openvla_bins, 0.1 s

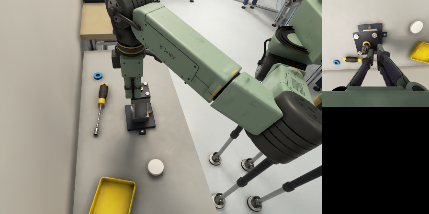R -82 -47 566, -8 62 78, 12 79 -61, 7. Base. Camera 584, 8 -62 -78

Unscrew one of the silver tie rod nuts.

128 128 128 131 106 100 15 128 128 128
